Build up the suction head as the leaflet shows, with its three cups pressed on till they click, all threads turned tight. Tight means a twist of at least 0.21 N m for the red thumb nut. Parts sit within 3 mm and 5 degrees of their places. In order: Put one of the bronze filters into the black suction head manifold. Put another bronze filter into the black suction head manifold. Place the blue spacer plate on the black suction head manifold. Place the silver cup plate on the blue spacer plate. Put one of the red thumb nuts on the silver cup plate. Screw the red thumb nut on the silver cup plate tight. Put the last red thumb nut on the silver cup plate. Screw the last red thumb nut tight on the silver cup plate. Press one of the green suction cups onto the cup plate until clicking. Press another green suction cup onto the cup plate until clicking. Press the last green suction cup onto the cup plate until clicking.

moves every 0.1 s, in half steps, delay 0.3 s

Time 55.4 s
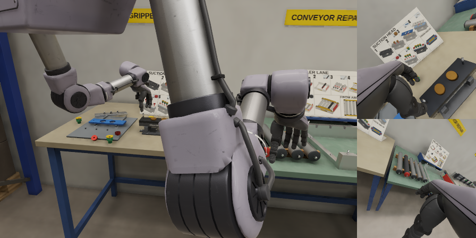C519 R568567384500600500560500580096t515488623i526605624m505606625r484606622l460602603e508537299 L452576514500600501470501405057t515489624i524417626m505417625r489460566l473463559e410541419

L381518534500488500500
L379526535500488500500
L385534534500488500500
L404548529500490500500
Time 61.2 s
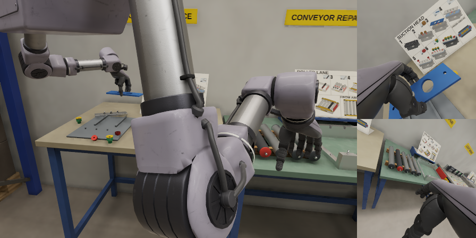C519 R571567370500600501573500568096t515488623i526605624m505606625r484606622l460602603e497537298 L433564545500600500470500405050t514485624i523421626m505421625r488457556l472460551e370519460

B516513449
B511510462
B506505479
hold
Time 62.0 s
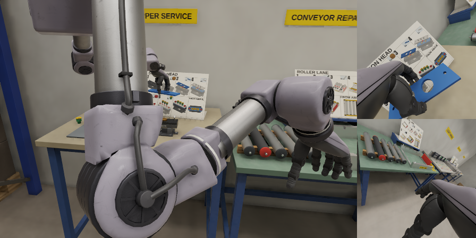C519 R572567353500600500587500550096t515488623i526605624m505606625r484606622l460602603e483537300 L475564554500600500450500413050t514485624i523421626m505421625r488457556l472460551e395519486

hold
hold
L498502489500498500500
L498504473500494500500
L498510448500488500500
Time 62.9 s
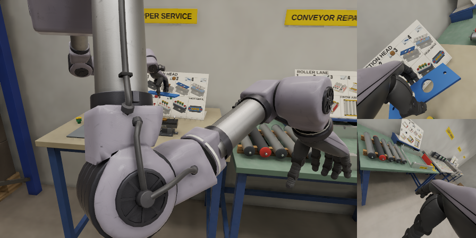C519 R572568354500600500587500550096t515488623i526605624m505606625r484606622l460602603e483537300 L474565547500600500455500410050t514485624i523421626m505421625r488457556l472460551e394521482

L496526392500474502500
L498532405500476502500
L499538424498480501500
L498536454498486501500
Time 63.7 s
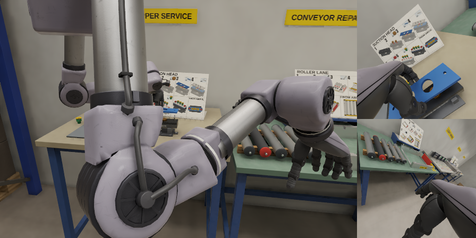C519 R572567353500600500587500550096t515488623i526605624m505606625r484606622l460602603e483537300 L473577510500600500487500401050t514486624i523421626m505421625r488457556l472460551e403541440

hold
hold
Lt505463490i499519496
L500504500
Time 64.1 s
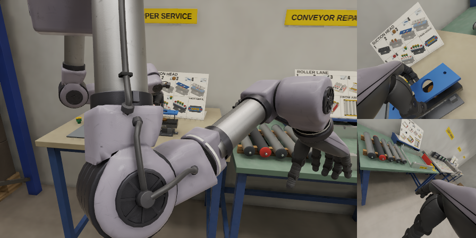C519 R572568353500600500587500550096t515488623i526605624m505606625r484606622l460602603e483537300 L473579509500600499487499401050t514486624i523421626m505421625r488457556l472460551e403542438

L498508501
L498512501500498500500
L500512500
L502510500
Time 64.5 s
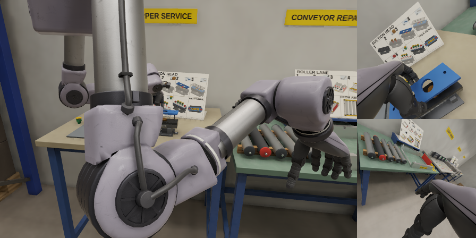C519 R572568353500600500587500550096t515488623i526605624m505606625r484606622l460602603e483537300 L473580509500600499487499401050t515486624i523421625m505421625r488457556l472460551e403542438

L500510500
L498510500
L500512500
L500512500
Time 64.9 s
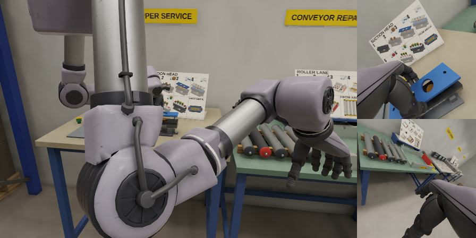C519 R572568353500600500587500550096t515488623i526605624m505606625r484606622l460602603e483537300 L473582510501600499488499401049t515486624i523421625m505421625r488457556l472460551e404542438

L500510500
L500510500
L500510500
L500512500
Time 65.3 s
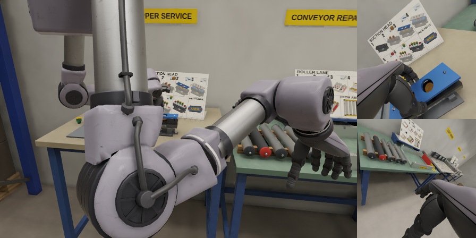C519 R572568353500600500587500550096t515488623i526605624m505606625r484606622l460602603e483537300 L473585510500600499488499401049t515486624i523421625m505421625r488457556l472460551e404542437

L500512500
L500512500500500498500
L500510500
L500510500
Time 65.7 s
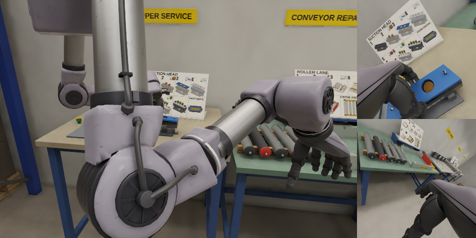C519 R572568353500600500587500550096t515488623i526605624m505606625r484606622l460602603e483537300 L473587510500600499488499401050t515486624i523421625m505421625r488457556l472460551e404542437

Lt503463489m500518495
hold
hold
L500502500t502473494i499513498m500513497
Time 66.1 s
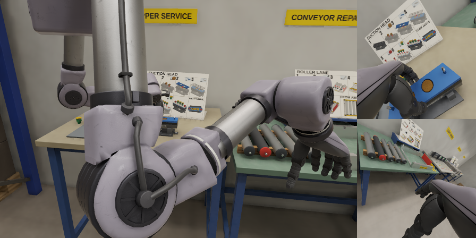C519 R572568353500600500587500550096t515488623i526605624m505606625r484606622l460602603e483537300 L473589510501600499488500401049t515486624i523421625m505421625r488457556l472460551e404542436

L500502500500498500500t500492500i500504500m500504500
Lt500501500i500499500m500499500
hold
Lt501500500i500499500m500499500
Li500499500m500499500
Lt500502500i500497500m500497500
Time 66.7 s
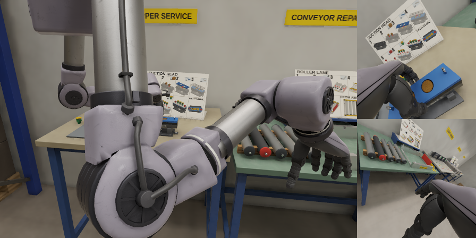C519 R572568354500600500587500550096t515488623i526605624m505606625r484606622l460602603e483537300 L473589510501600500489500401053t515488625i523420625m505420626r488457556l472460551e404542436

Lt500507500i501493500m500493500r500501503l500501503
Lt500508500i501492500m500492500r500501505l500501504
Lt500504500i500496500m500496500r500501506l500501505
Lr500501506l500501505
Lt500499500i500501500m500501500r500501505l500501504
L500498500t500499500i500501500l500501503
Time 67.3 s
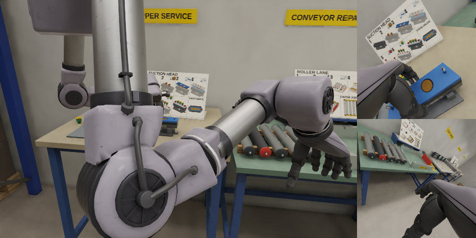C519 R572568353500600500587500550096t515488623i526605624m505606625r484606622l460602603e483537300 L473589510501600499489500401068t515495625i524412626m505412626r488458559l473461554e404542436

L500486502t500499500
L497472503r500500501l500500501
L485450511500496502500
L470432524500492502500t500501500i500499500m500499500
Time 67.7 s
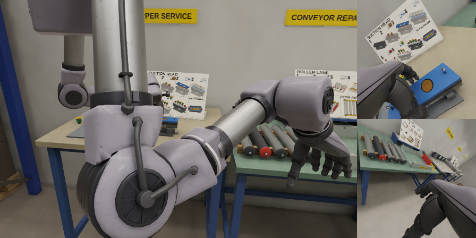C519 R572568353500600500587500550096t515488623i526605624m505606625r484606622l460602603e483537300 L473589510501600499489500401067t515495625i524412625m505412626r489460565l473462559e404542436

L444438545500488502500
L422458562498484501500
L409482571497484503500
L404498576497484503500
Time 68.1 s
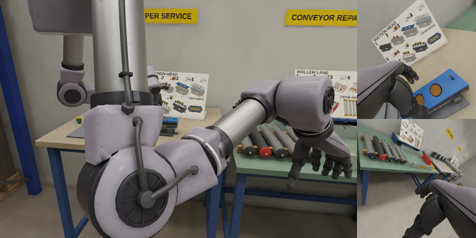C519 R572567353500600500587500550096t515488623i526605624m505606625r484606622l460602603e483537299 L469578513501600500493500400067t515494625i524412625m505412626r489460566l473462559e396538446

L407512573498484501500
L405520574498482501500
L405524574498482501500
L407524575498484501500
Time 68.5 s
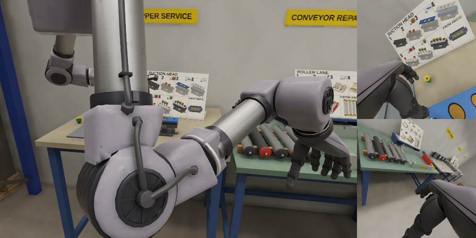C519 R572568354500600501587500550096t515488623i526605624m505606625r484606622l460602603e483537299 L452574526499600498504498400068t515495625i524412625m505411625r489460566l473462559e379523466

L407524575498484501500
L407522573498484500500
L409522571500484500500
L407524575500484502500
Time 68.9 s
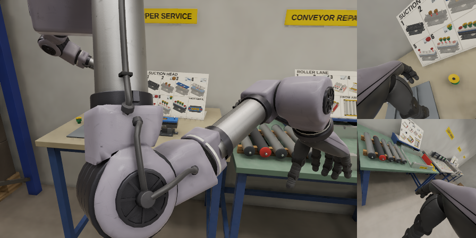C519 R572568353500600501587500550096t515488623i526605624m505606625r484606622l460602603e483537299 L431579542499600496516496401068t515495625i524412625m505411625r489460566l473462559e368497485

L409526571498484501500
L410528569498484501500
L418534563500486502500
L435542550500488502500
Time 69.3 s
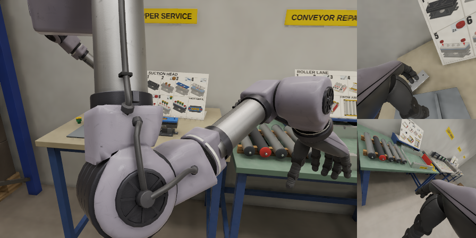C519 R572568354500600500587500550096t515488623i526605624m505606625r484606622l460602603e483537300 L411584558499600494528495404068t515495625i524412625m505411625r489460566l473462559e369487491

L463542528500490502500
L488534509
L498520501
hold
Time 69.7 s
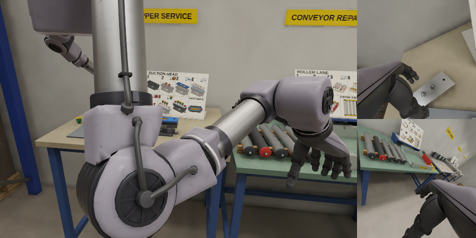C519 R572568353500600500587500550096t515488623i526605624m505606625r484606622l460602603e483537300 L393592573500600492539493408068t515495625i524412625m505411625r489460566l473462559e375503487

hold
hold
hold
hold
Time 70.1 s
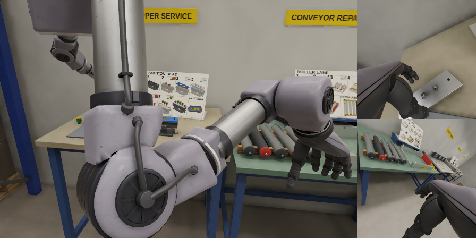C519 R572568353500600500587500550096t515488623i526605624m505606625r484606622l460602603e483537300 L392596574499600492540493409068t515495625i524412625m505411625r489460566l473462559e377506486

L502500499
hold
hold
hold
L499508498
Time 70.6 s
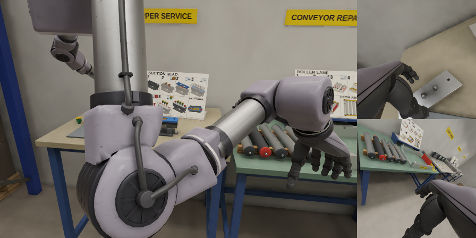C519 R572568353500600500587500550096t515488623i526605624m505606625r484606622l460602603e483537300 L392596573499600492540493409068t515495625i524412625m505411625r489460566l473462559e377506486

L499520498
L501532496
L501538496500498500500t500499500i500501500m500502500
L501532496t500496500i500505500m500505500
L500524498
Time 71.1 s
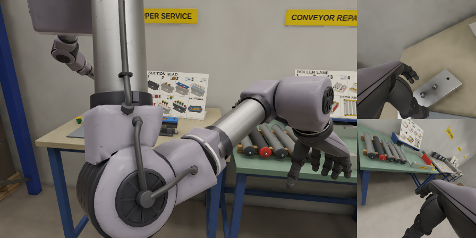C519 R572568353500600500587500550096t515488623i526605624m505606625r484606622l460602603e483537300 L392597573499600492540493409068t515495625i524412625m505411625r489460566l473462559e379508485

L498514500t500496500i500505500m500505500
Lt500496500i500505500m500505500
Li500505500m500505500
Li500505500m500505500
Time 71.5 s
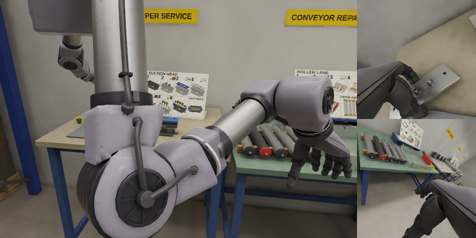C519 R572568353500600500587500550096t515488623i526605624m505606625r484606622l460602603e483537300 L392604572499600492541493409062t515492625i524415625m505415626r489460566l473462559e384514483

Li500501500m500501500
Li500499500
Li500499500
hold
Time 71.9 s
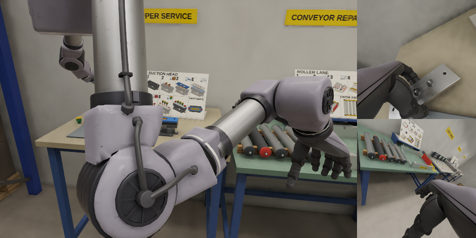C519 R572568354500600500587500550096t515488623i526605624m505606625r484606622l460602603e483537300 L392604573499600492541493409057t515493624i523421626m505421626r489460566l473462559e385515483

Lt500494500
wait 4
Lt500496500i500502500m500502499
Lt501486499i499507499m500507498r500500498l500500499
Lt502473497i499513498m500513497r500500497l500500497
Lt503461492i499517497m500517495r500500497
L499504496r500500497
L499494494t504462491i499518497m500518495r500500497l500500498
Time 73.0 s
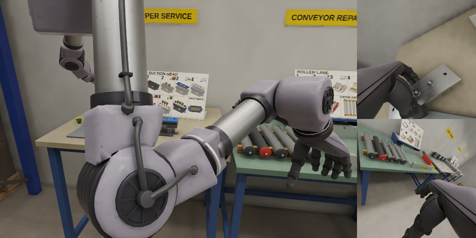C519 R572568354500600500587500550096t515488623i526605624m505606625r484606622l460602603e483537300 L392604573500600492541493409057t515493624i523421625m505421625r489460566l473462559e385515483

L504478493502502500500i499518496m500519495l500500498
L525462479502506500500i498520496m500521494r500500497l500500498
L552450461502512500500l500499498
L578454440502514500500
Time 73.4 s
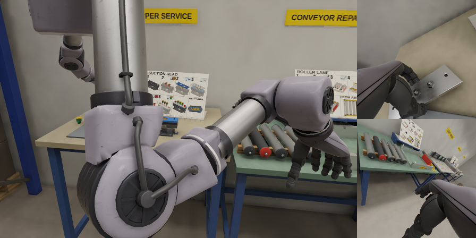C519 R572568354500600500587500550096t515488623i526605624m505606625r484606622l460602603e483537300 L392604572500600492541493409050t514487624i523423625m505422625r489459561l473462556e384514483

L593458427500516500500r500499498l500499498
L600464423500518498500
L602464423500520498500
L600466423500520498500r500499499l500499499
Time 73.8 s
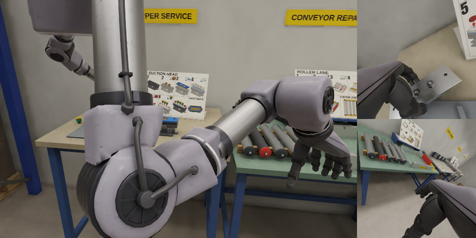C519 R572568353500600500587500550096t515488623i526605624m505606625r484606622l460602603e483537300 L404594563498600494533495406050t514488624i523423625m505423625r488459558l473461553e371503483

L600466423500518498500
L600468425500518498500
L602466425500518498500
L600466425500518498500
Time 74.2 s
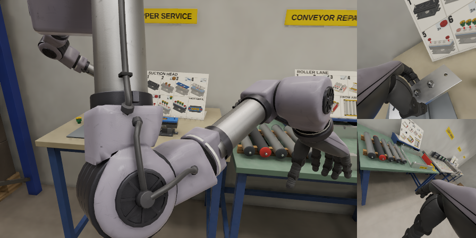C519 R572568353500600500587500550096t515488623i526605624m505606625r484606622l460602603e483537300 L423588548498600496521496402050t514488624i523423625m505423625r488458557l472461552e369503480

L600468425500518498500
L599468427502518499500
L599468427502518499500
L592478431500516498500
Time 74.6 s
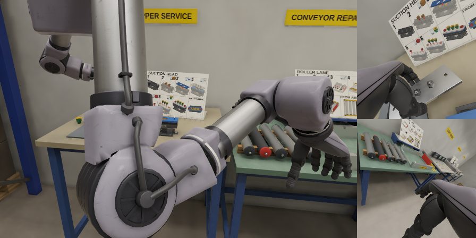C519 R572568353500600500587500550096t515488623i526605624m505606625r484606622l460602603e483537300 L445581531499600497508497400050t514488624i523423625m505423625r488458556l472460551e375519469

L582492437500516498500
L557506458500512498500
L530518478500506498500
L508516494
